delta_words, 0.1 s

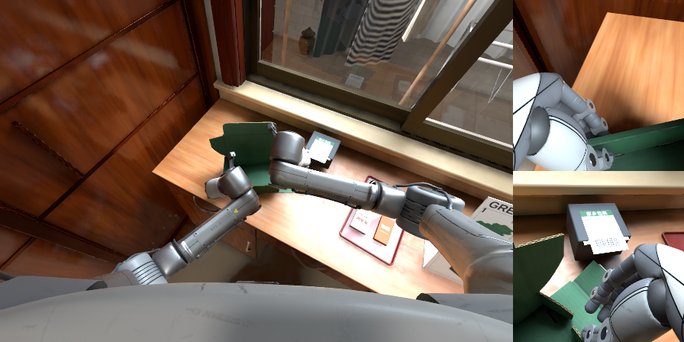R 102 679 444, -33 93 15, 89 26 38, 12, tips 16 36 134, 25 65 136, 6 64 135, -11 64 131. L -125 778 418, 22 86 46, 95 -30 10, 5, tips 17 -41 134, 25 -60 134, 6 -66 134, -11 -65 131. Base. Head 2 58. Camera 815, 0 85 53, 100 0 0

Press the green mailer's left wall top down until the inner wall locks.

R left 2 up 11 away 1 tipaway 4 ccw 19 tipright 8 close 10t500505498i499497499m500498500r500500500 L left 1 down 1 tipaway 0 close 5t494472488i497515493m500502499r500504499 B500500500
